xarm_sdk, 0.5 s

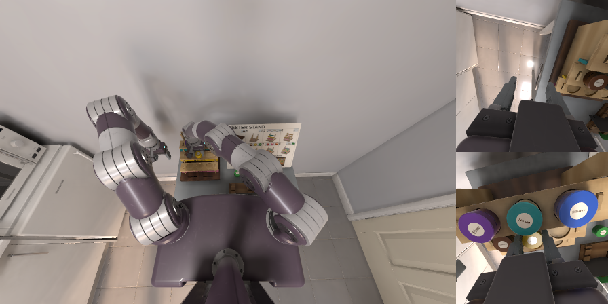R 454 177 131, 0 0 -100, 3 -100 0, 40. L 420 376 147, -1 -1 -100, 3 -100 1, 62. Base. Head 0 60. Camera 10 3 921, 50 0 -87, 0 -100 0
right.set_servo_cartesian([454.5, 177.4, 130.6, -179.9, 0.0, 1.8])
right.set_gripper_position(363)
left.set_servo_cartesian([420.2, 376.3, 147.2, 179.7, 0.3, 1.9])
left.set_gripper_position(564)
base.move(0.0, 0.0, 0.0)
head.move(0.0, 60.0)

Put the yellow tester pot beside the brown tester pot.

right.set_servo_cartesian([453.6, 177.6, 128.6, -180.0, -0.4, 1.8])
right.set_gripper_position(499)
left.set_servo_cartesian([419.9, 376.3, 147.3, 179.7, 0.3, 1.9])
